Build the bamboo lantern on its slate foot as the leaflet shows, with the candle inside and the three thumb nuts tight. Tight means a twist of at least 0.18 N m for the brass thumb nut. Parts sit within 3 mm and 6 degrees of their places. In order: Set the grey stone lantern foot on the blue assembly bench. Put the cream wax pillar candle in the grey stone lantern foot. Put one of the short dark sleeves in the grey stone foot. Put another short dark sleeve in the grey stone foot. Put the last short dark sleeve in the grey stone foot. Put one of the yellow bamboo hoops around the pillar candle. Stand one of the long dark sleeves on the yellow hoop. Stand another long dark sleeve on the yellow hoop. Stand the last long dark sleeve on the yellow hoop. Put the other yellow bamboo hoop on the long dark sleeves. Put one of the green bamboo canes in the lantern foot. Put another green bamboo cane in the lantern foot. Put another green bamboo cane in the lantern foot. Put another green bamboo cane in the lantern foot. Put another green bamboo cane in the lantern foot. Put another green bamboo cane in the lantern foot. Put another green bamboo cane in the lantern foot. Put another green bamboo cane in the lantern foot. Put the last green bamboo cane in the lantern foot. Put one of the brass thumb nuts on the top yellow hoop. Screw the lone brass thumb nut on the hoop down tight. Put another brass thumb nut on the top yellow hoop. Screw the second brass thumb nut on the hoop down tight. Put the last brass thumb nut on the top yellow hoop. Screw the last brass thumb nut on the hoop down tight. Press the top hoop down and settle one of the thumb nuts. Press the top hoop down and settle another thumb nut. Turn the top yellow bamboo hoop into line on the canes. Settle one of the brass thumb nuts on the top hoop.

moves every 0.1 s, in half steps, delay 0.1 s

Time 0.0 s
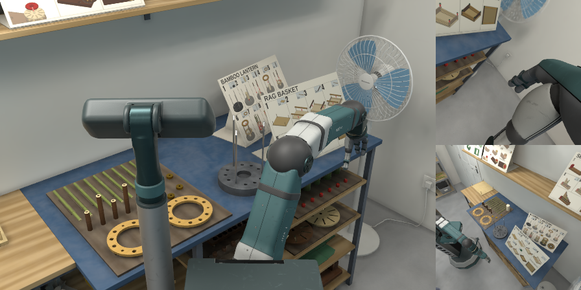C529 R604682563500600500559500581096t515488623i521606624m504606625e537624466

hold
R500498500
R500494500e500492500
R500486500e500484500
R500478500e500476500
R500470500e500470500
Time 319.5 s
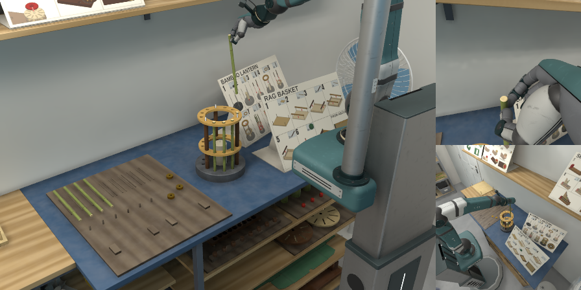C529 R507606627442581499493496600000t517536606i519555609m506545563e597538536

R510540508
R506536504
R504528502
R502520502
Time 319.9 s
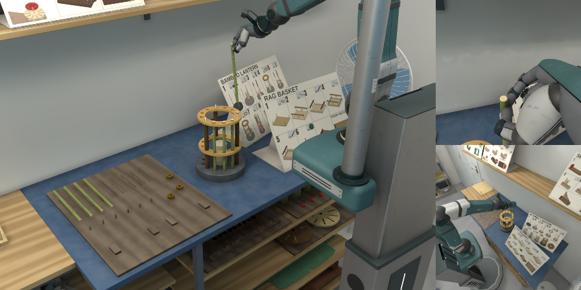C529 R509614629441581500495496600000t518536606i520555608m506545563e595538538

R502514502
R500508502
R500504500
hold
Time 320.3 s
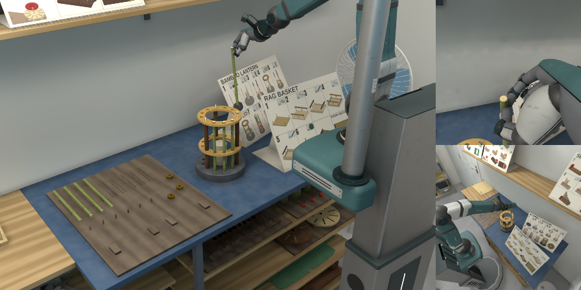C529 R509617629441581500495496600000t518536606i520555608m506545563e594538539

hold
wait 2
R500500502500502502500
R502500502498504504500
R502502500498504506500
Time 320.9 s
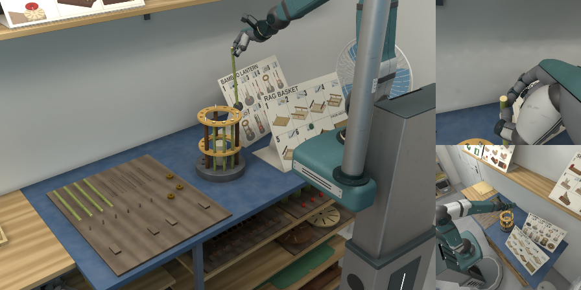C529 R509617629441581501496496600000t518536606i520555608m506545563e594538539

R502500500498506506500
R502502500498506508500
R502502500498506508500
R502504500498504506500
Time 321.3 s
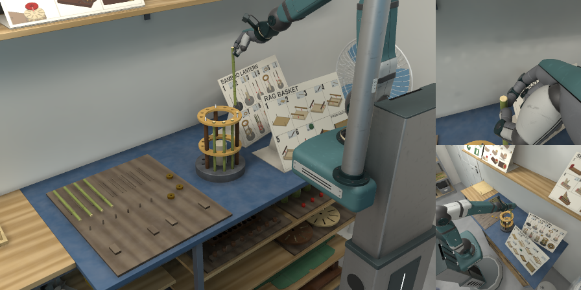C529 R509617629437578502500497600000t518536606i520555608m506545563e595538539

R500504502498504504500
R500508502
hold
hold
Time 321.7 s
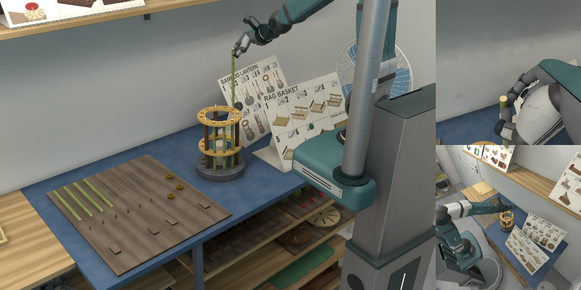C529 R509618629435576503502499600000t518536606i520555608m506545563e594538539

hold
R500504500
R498508500
R498512500
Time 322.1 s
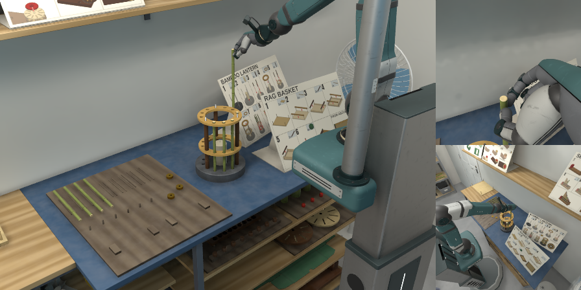C529 R509619629435576503502499600000t518536606i520555608m506545563e594538540

R500512500
R500512500
R500510500
R500508500
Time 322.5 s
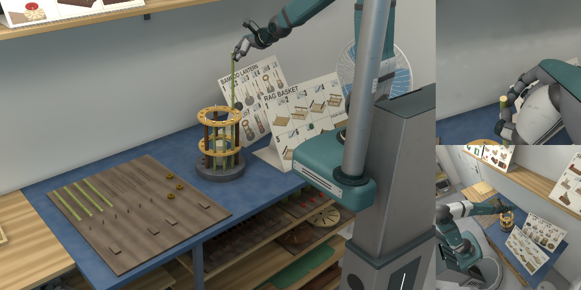C529 R509621629435576503502499600000t518536606i520555608m506545563e593538541

R500506500
R500504500
hold
hold
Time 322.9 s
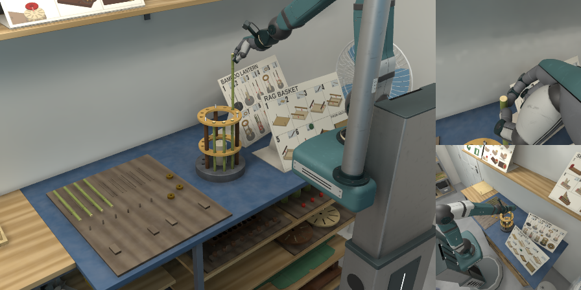C529 R509622629435576503502499600000t518536606i520555608m506545563e593538542

hold
R500502500
R500506500
R500506500
R500506500
hold
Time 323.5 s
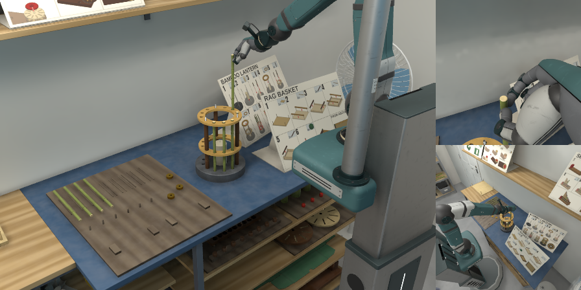C529 R509623629435576503502499600000t518536606i520555608m506545563e592538542

hold
hold
R500506500
R500512500
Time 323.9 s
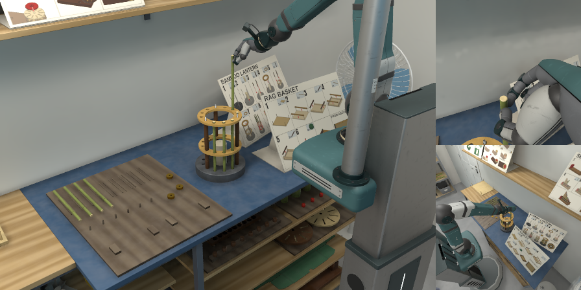C529 R509624629434576503502499600000t518536606i520555608m506545563e592538542

R500520500
R502526500
R502534500
R500540500500500502500
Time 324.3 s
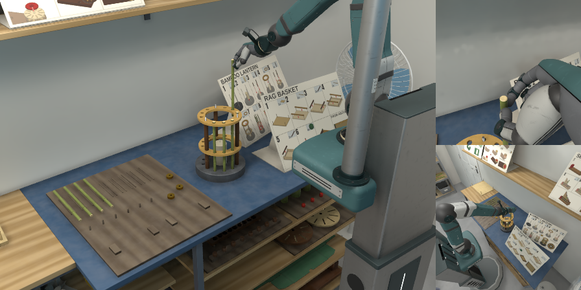C529 R509629629435576503502499600000t518536606i520555608m506545563e590538544

R500546500t502508497
R502550500
R502548500
R502542500
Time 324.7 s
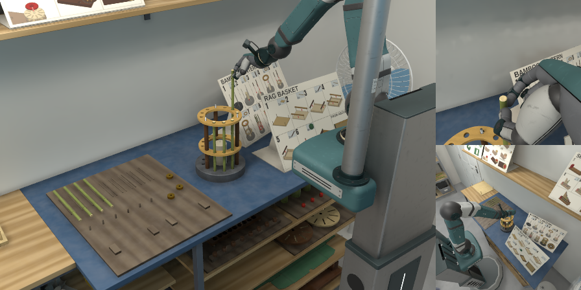C529 R509638629434575503503498600000t518536606i520555608m506545563e586540549

R502534500
R502526500500502500500
R500518502
R500510502
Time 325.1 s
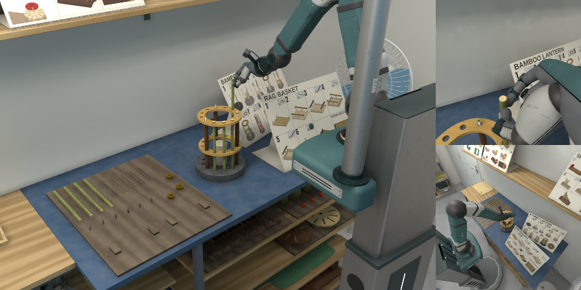C529 R509645629434575503503499600000t519536607i520555608m506545563e582541554

R500504500500500500500
hold
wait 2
R500502500
R500506500
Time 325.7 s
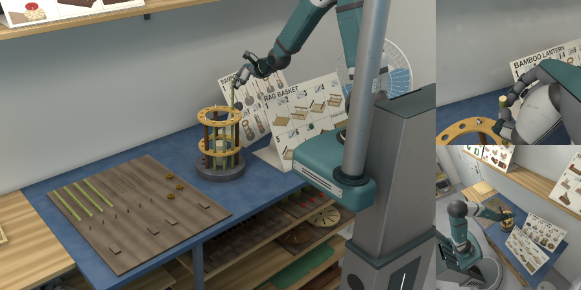C529 R509646629434575503503499600000t519536607i520555608m506545563e581542555

R500510500
R500512502
R500510502
R500510500
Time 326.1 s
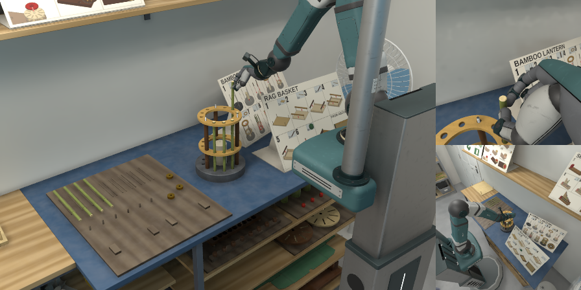C529 R509648629434575503503499600000t519536607i520555608m506545563e580542556

R500512500
R500512500
R500510500
R502510500
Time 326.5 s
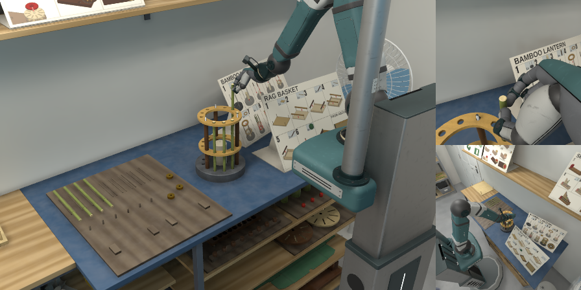C529 R509650629434575503503499600000t519536607i520555608m506545563e579543558

R502512500
R500512500
R500512500
R500510500
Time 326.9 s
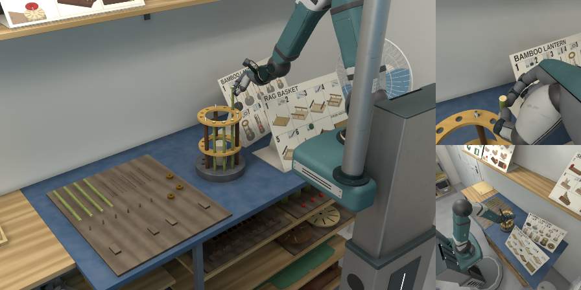C529 R509653629434575503503499600000t519536607i520555608m506545563e578544560

R500510500
R500512500
R500512500
R502510500
